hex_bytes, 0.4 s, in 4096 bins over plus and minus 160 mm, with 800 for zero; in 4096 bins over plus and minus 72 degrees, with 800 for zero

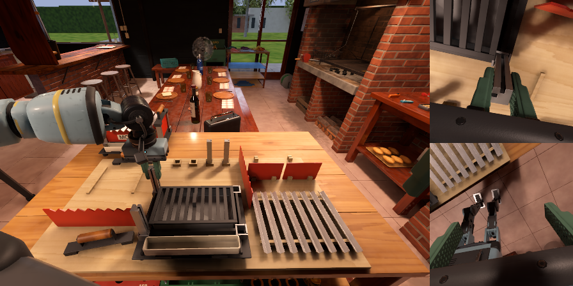R 339 192 155, 0 100 0, 96 0 -29, 110. L -190 393 401, 0 100 0, -100 0 -2, 21. Base. Head 17 34. Camera 526, 0 57 82, 100 0 0

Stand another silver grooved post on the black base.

8008008008008008000007FE7FF7D2800800800B5C800800800800800
